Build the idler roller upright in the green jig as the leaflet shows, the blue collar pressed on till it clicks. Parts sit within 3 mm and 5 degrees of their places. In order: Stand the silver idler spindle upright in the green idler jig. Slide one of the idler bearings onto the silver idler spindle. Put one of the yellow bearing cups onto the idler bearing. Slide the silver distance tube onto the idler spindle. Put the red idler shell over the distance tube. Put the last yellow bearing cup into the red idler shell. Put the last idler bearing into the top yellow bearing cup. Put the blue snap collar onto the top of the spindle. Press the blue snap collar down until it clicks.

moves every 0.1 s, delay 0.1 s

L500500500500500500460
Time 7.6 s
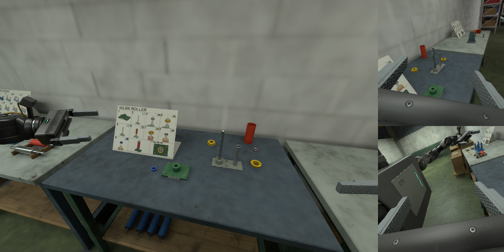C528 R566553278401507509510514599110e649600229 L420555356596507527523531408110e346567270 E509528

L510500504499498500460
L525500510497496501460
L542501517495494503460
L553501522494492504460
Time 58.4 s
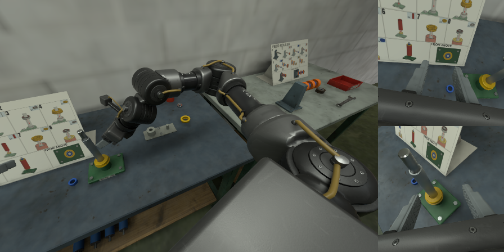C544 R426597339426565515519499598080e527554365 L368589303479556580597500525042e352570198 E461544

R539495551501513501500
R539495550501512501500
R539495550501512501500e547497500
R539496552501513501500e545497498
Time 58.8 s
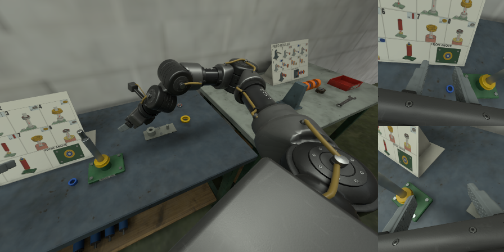C544 R441595358428564527535499594088e545554367 L368589303479556580597500525042e352570198 E461544

R537495554502513502500e541498496
R534497555501513502500e537504495
R530497557501513502500e531503494
R525496558501513501500
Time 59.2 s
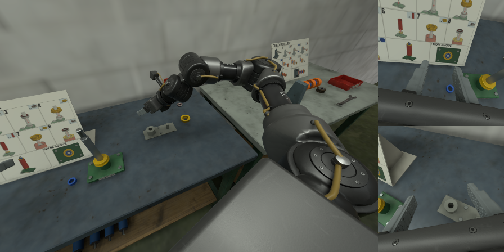C544 R455592378432562540550499587088e562552366 L368587303479556580597500525042e352569199 E461544

R521501560502514501500
R516501562501514501500
R512501563501513502500
R509501564501513502500
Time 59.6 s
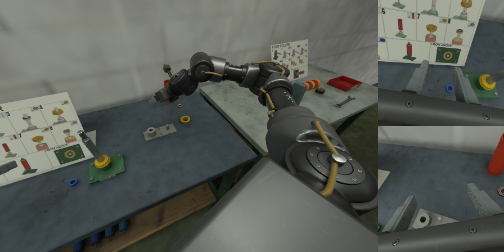C544 R463594401440560552564499576088e568556365 L368590303479556580597500525042e352570198 E461544

R508502563502513502500
R507501563502513501500
R507501563502513501500
R506501563501513501500
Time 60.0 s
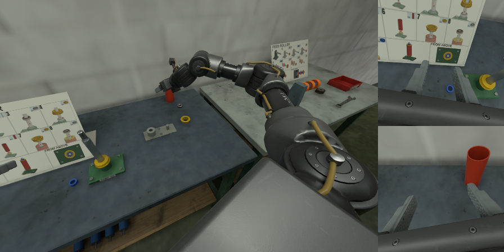C544 R467595425448558562576499565088e564558366 L368590303479556580597500525042e352570198 E461544

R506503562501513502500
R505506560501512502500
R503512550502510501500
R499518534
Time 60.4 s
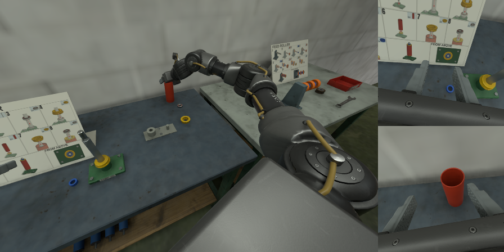C544 R470596449458557570586500551088e553558367 L368590303479556580597500525042e352570198 E461544

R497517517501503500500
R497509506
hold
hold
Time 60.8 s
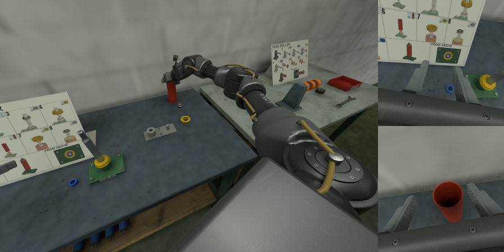C544 R470602458462556573589500547088e545561367 L368590303479556580597500525042e353570198 E461544

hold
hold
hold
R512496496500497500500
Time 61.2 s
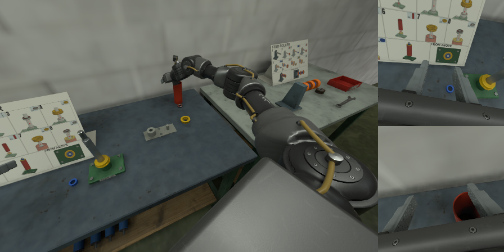C544 R470602458462556573589500546088e545561367 L368590303479556580597500525042e352570198 E461544

R525491491500493500500
R539488487500490500500
R541490487500489501500
R530501493500492501500
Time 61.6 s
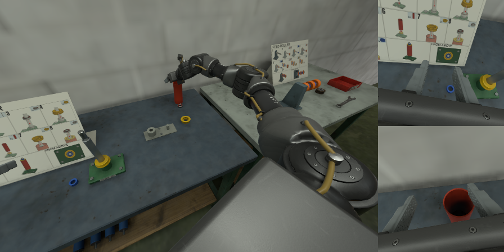C544 R477599456457556571585500553088e556560367 L368590303479556580597500525042e353570198 E461544

R513512499500495500500
R501514502
R499507502500499500500
hold
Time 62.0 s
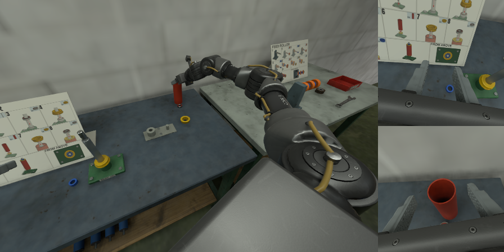C544 R485602454451556567581500559088e565561365 L368590303479556580597500525042e352570198 E461544

hold
hold
hold
R496510504
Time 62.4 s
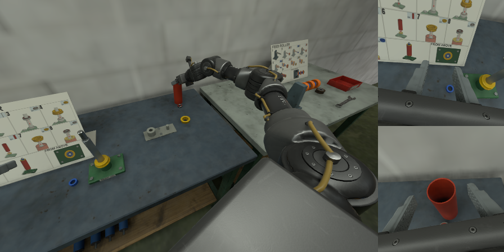C544 R485602454451556567581500559088e565561365 L368590303479556580597500525042e352570198 E461544

R493519508
R492527510
R492526511
R494523509
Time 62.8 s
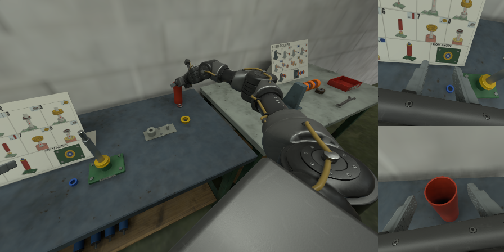C544 R483607457451556567580500559088e561564366 L368590303479556580597500525042e352570198 E461544

R495518507
R496515505
R496512505
R497507503
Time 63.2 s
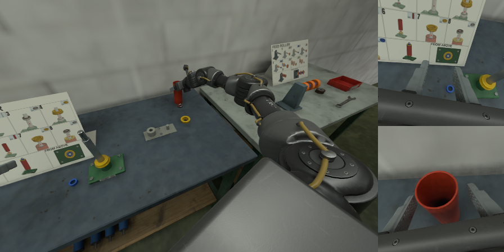C544 R481615460451556567580500559088e555568366 L368590303479556580597500525042e352570198 E461544

hold
hold
R500500500500500500460
R500500500500500500460
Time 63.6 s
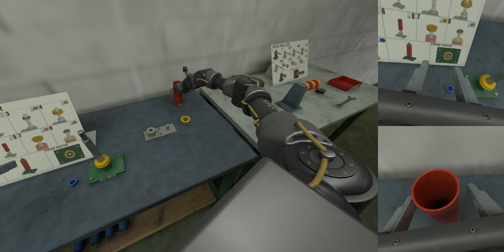C544 R480617460451556567581500559088e554569366 L368590303479556580597500525042e352570198 E461544

R500500500500500500460
R500500500500500500460
R501500500500500500460
R500500500500500500460
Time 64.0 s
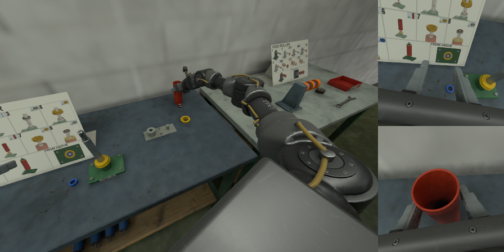C544 R480617461451556567581500559057e553569366 L368590303479556580597500525042e352570198 E461544

R500497500500500500490
R500485499500500500490
R498470496500500500490
R490459483500497500500e514477501
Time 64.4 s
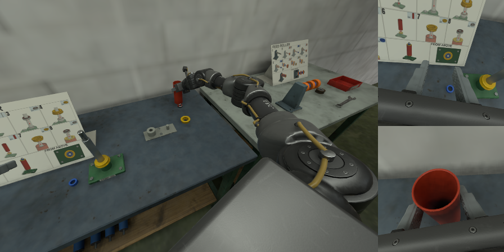C544 R480617460451556567581500559057e554568366 L368590303479556580597500525042e352570197 E461544

R483458467500494500500
R475465454500492500500
R473471450500491501500
R470476449500490501500
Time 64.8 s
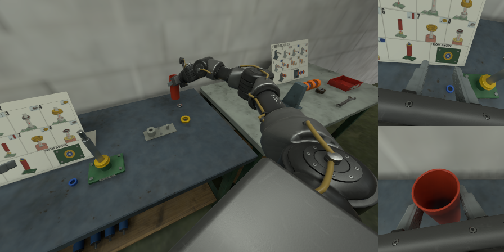C544 R475602451447556564577500564057e559560366 L368589303479556580597500525042e352570198 E461544

R471477449500490501500
R470476447501490500500
R471475446501490500500
R470475446500490500500
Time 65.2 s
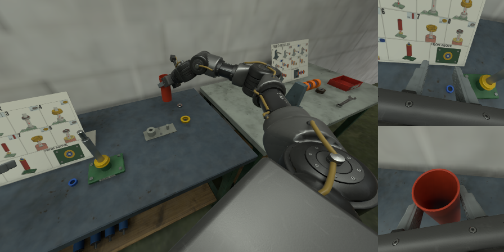C544 R464594431440556557569500573057e562557366 L368589303479556580597500525042e352570198 E461544

R470475447500490501500
R470476447500490501500e490487503
R470477447500490500500e485487502
R471476447500490500500e483484502
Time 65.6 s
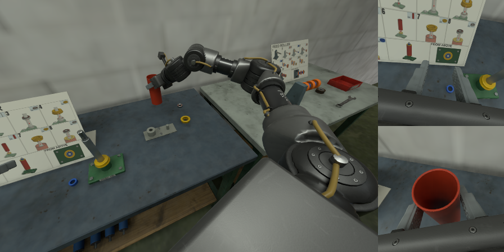C544 R452586411433556549559500581057e560554366 L368590303479556580597500525042e352570198 E461544

R471476446500490500500
R470475446500490501500
R470476446500490500500
R471476447500490500500
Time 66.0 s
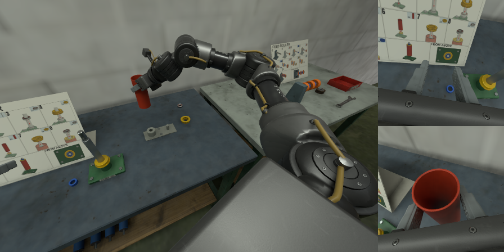C544 R441577392427556540548500588057e553548367 L368590303479556580597500525042e352570198 E461544

R471475447500490500500
R472476447500490501500
R472476447500490501500
R472477447500490500500e469479494
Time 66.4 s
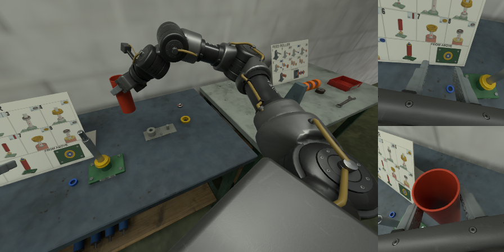C544 R430569372423556530536500593057e542542367 L368590303479556580597500525042e353570198 E461544

R472476447500490500500e465476491
R472477447500491500500e466478490
R473476447500491500500e465479488
R473477447500490500500e464480486
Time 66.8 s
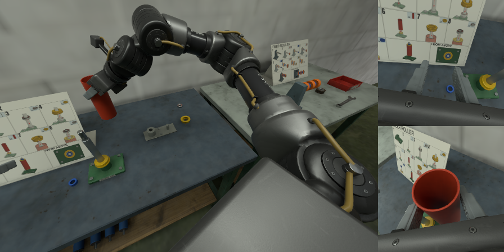C544 R419560352420556520524500597057e529534364 L368590303479556580597500525042e352570198 E461544

R474481449501491501500e467483486
R479501459500493501500
R487524474500495501500
R495545488
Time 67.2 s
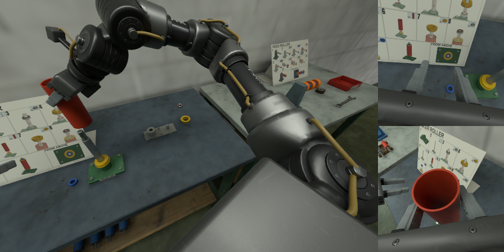C544 R409554333418556511513500599057e516528359 L368589303479556580597500525042e353570198 E461544

R499552497
R501554501
R502554500
R501553499
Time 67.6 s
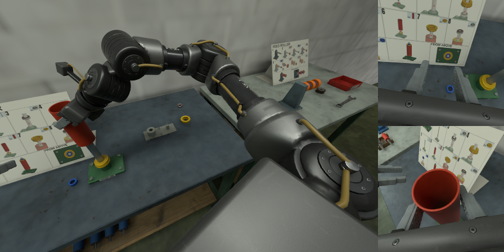C544 R407573330417556508510500599057e514542360 L368589303479556580597500525042e352570197 E461544

R501551499
R501543499
R502534500
R502518500
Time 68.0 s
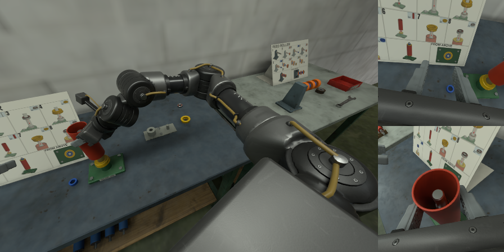C544 R408593330417556509510500599057e515558362 L368589303479556580597500525042e353570198 E461544

hold
hold
hold
hold
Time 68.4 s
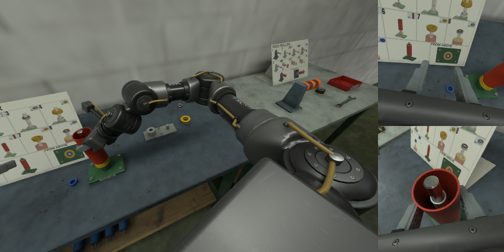C544 R408597330417556508510500599057e516562362 L368589303479556580597500525042e352570198 E461544

hold
hold
R501498499
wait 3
R501501499
R501505499e501499500
R501508499e501503499
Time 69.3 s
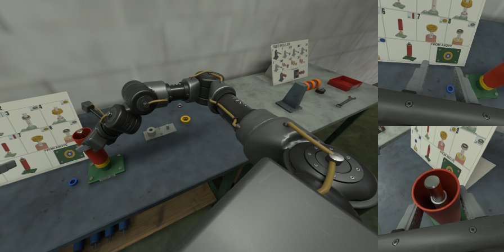C544 R408598330417556508510500599057e516562362 L368589303479556580597500525042e352570198 E461544

R501508500
R500507500
R501507500
R501504499
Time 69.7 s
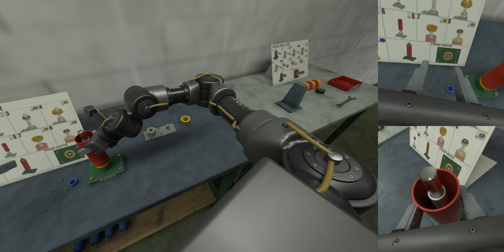C544 R408602330417556508510500599057e517564362 L368590303479556580597500525042e352570198 E461544

R501501499
hold
hold
R500500500500500500524
hold
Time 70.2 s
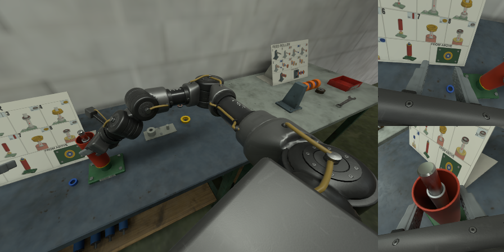C544 R408603330417556508510500599057e517565362 L368590303479556580597500525042e353570198 E461544

hold
hold
hold
hold
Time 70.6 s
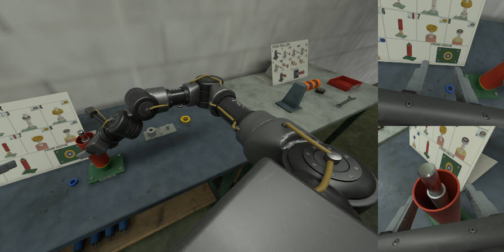C544 R408603330417556508510500599081e517565362 L368590303479556580597500525042e352570198 E461544

R508495499
R521487498
R535479500500501500506
R544477507500503499500
R547480518500506499500
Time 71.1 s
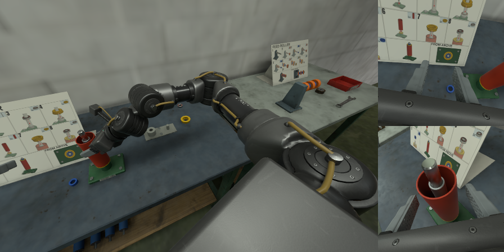C544 R414599330417556509511500599081e522562364 L368590303479556580597500525042e353570198 E461544

R547485532499509498500
R546490542499512498500
R546491547499513498500e549483506
R547492547499513498500
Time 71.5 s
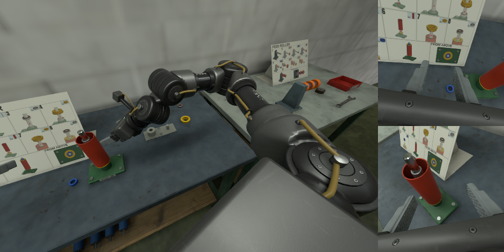C544 R432592340420557517521501598087e537555367 L368590303479556580597500525042e352570198 E461544

R547494546499513498500
R547498545499513498500
R546503546499514498500
R545509546499514498500
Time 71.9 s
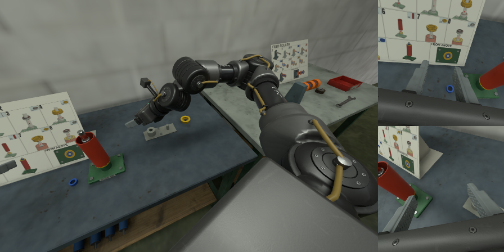C544 R449590357425559529537501593087e556551367 L368589303479556580597500525042e352570198 E461544

R545516545499514498500
R544522543499513498500e542509489
R543527541499513498500
R541530539499513498500
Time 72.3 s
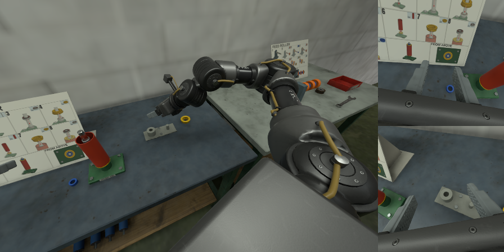C544 R467595374433561541553502585087e573554364 L368589303479556580597500525042e352570198 E461544

R540533539500513498500
R540534539500513498500
R540534538499513498500
R539534537499513499500
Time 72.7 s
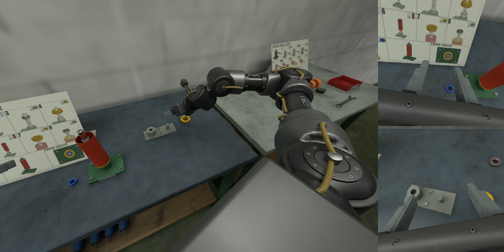C544 R482607389442563551567501574087e585559359 L368589303479556580597500525042e352570198 E461544

R536536536499512499500
R527535530500509499500
R513532522500506499500e501509499
R503523512e496507501
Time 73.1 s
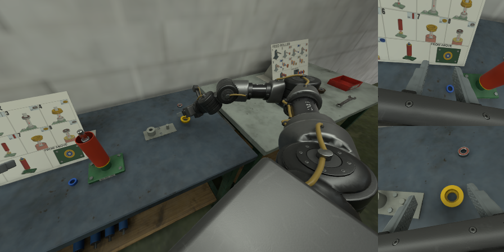C544 R496620403452565559578501563087e592563355 L368589303479556580597500525042e352570198 E461544

R499512505e496504501
Re499501500
hold
hold
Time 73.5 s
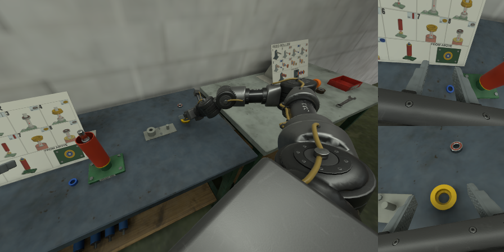C544 R497627406454565560579500561087e591565355 L368589303479556580597500525042e352570198 E461544

R495511505
R491522510
R491527510
R495522506
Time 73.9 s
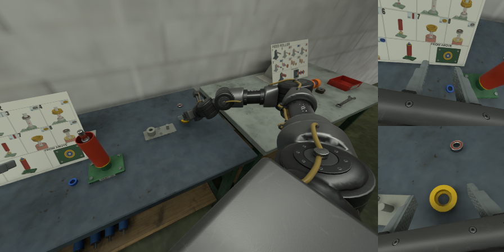C544 R495630408453565560579500561087e589567356 L368589303479556580597500525042e352570198 E461544

R498512502
hold
hold
R500500499500500500460
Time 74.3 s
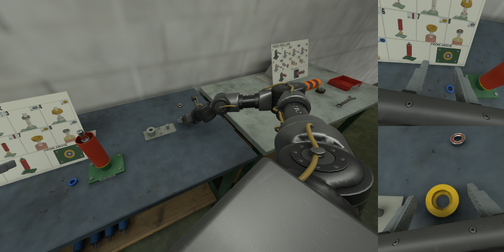C544 R494636410453565560579500561087e587570357 L368589303479556580597500525042e352570198 E461544

R500500500500500500460
R500500500500500500460
R500500500500500500460
R500500500500500500460
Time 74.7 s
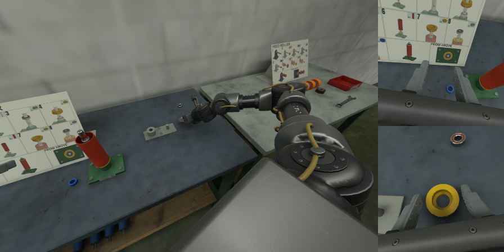C544 R494636409453565560579500561060e587570357 L368589303479556580597500525042e352570198 E461544

R500500500500500500490
R500497500500500500490
R500485499500500500490
R497469498500499500500
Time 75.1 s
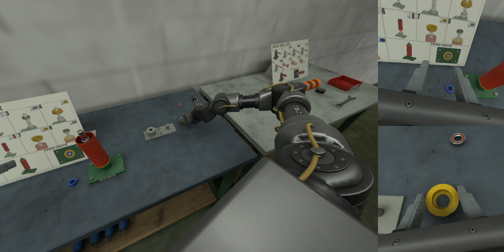C544 R494636409453565560579500561055e587570357 L368589303479556580597500525042e352570198 E461544

R489457490500496500500
R480452481500493500500
R471452473500491500500
R467454470500490500500e481480509
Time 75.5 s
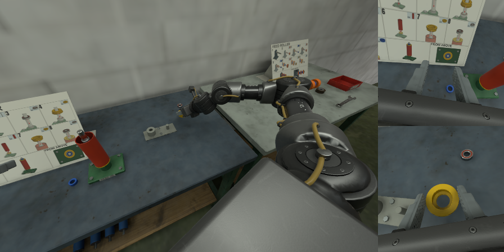C544 R489620405450565557575500566055e587565358 L368589303479556580597500525042e352570198 E461544

R465457468500490499500
R465457468500489499500
R465457467500489500500
R465456468500489500500
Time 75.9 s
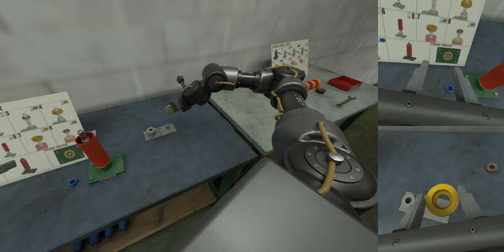C544 R476603393443565550566500576055e579558361 L368589303479556580597500525042e352570198 E461544

R465457467500489500500
R464457467500489500500
R464460466500489500500e465472506
R462462465500489500500
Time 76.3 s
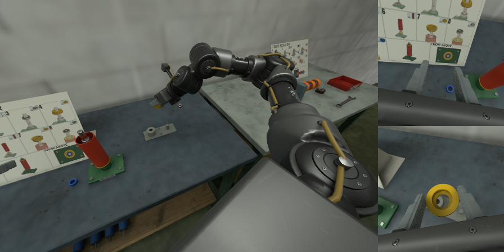C544 R462587380436565541554500584055e568549365 L368589303479556580597500525042e352570198 E461544

R460468462500489499500
R458473460500488500500
R456480458500488500500
R455486457499488500500
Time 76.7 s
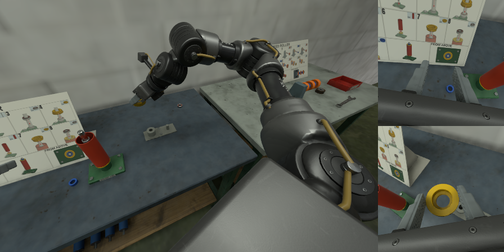C544 R447575366431565531541500591055e553540366 L368590303479556580597500525042e352570198 E461544

R454492456499489500500e453489496
R454495455500489500500e453491494
R454499456500489500500e453494492
R454500456500489501500
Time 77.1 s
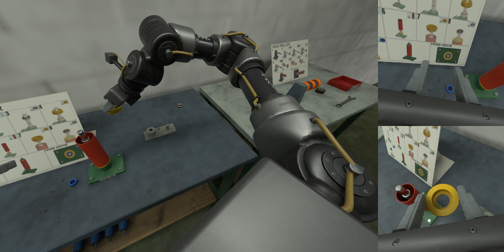C544 R430572349427565520527500596055e535535365 L368589303479556580597500525042e352570198 E461544

R455500456500489501500
R458502459500490501500
R468508469500492500500
R480514480500495500500
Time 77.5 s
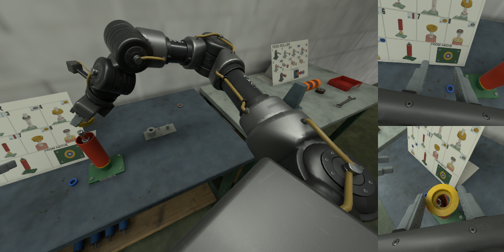C544 R413573334425565510513500599055e517535361 L368590303479556580597500525042e352570198 E461544

R492512491
hold
hold
hold
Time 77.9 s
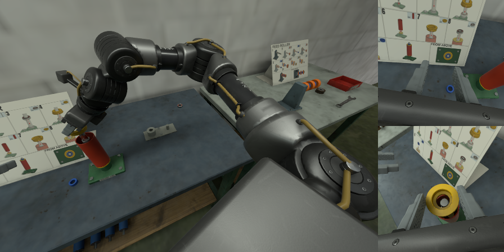C544 R409577330425565508510500599055e511538359 L368590303479556580597500525042e352570198 E461544

hold
R501505500
R501511501
R501518501
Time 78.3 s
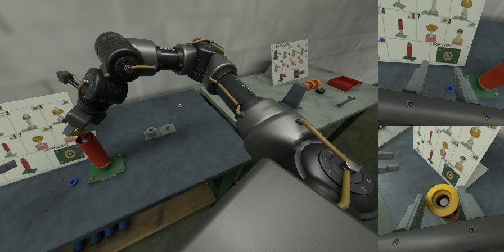C544 R409578330425565508510500599055e511538359 L368590303479556580597500525042e353570198 E461544

R501522501
R500520500
R500515500
R500511499
